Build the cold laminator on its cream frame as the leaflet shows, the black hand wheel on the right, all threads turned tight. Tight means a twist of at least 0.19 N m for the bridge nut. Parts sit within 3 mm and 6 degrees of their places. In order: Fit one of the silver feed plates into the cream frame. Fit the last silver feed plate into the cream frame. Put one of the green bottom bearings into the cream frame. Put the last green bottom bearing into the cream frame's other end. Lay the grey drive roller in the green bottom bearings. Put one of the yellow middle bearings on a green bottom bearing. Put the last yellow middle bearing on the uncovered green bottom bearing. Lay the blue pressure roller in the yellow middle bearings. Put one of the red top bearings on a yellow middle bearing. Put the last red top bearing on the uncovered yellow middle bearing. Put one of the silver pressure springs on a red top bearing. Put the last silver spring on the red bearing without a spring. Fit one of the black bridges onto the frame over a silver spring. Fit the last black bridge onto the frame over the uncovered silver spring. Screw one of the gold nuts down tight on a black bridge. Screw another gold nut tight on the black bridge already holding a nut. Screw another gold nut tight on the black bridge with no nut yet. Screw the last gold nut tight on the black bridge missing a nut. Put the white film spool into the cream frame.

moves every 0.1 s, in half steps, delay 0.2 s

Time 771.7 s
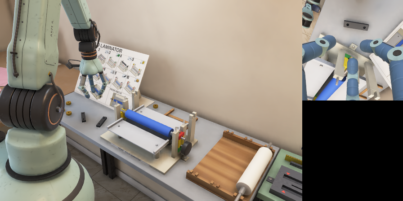C529 R435622485501600498568501574035t500464647i518511647m482511647e436495427

R398540565502554502500
R398542563502552502500
R400546562502552502500
R402546562502552502500
R406546560502550502500
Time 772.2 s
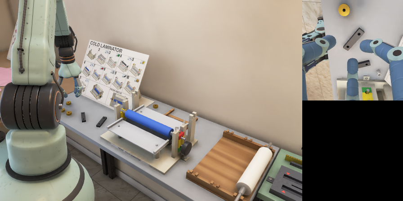C529 R408632502501600498595500532035t500464647i518511647m482511647e424506445

R411544558502548502500
R425540547502540502500
R438534538502532502500
R458526527502522502500
R477518515500512500500
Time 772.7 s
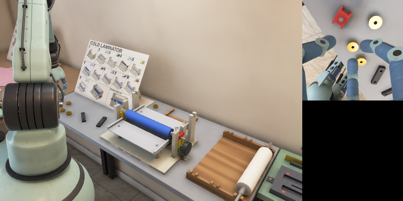C529 R386643516500600499600499492035t500464647i518511647m482511647e411521458

R488510507500506500500
R496504504
hold
hold
R502512500
R504522502
